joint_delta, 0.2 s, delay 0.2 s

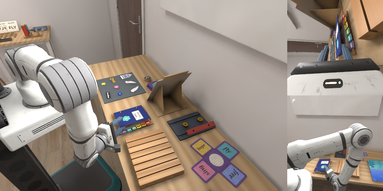R joints 89 72 127 77 75 58, 275 -237 58, 93 31 -18, -10 -27 -96, 40. Torso joints 602. Base. Camera -20 -723 669, 53 58 -62, 73 -68 -2

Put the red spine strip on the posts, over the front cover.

R565477494425489530497 B500500500
